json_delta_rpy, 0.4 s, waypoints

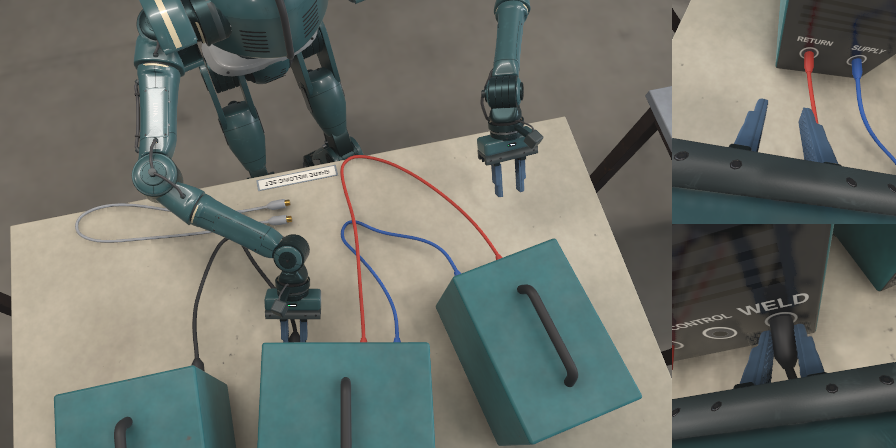R 703 -253 80, 66 -33 -68, -44 -90 1, 24. L 620 293 170, 66 -13 -74, -20 -98 -1, 36. Base. Camera 938 -249 1323, -33 14 -93, 44 90 -2

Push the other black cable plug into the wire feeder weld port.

{"right": {"position": {"x": -1.0, "y": 0.1, "z": 0.0}, "rotation": {"roll": 0.0, "pitch": -0.1, "yaw": -0.4}, "grip": 0.36}, "left": {"position": {"x": -0.5, "y": 0.0, "z": 0.3}}, "base": {"forward": -0.3, "left": 0.1, "turn_left": 0.0}}
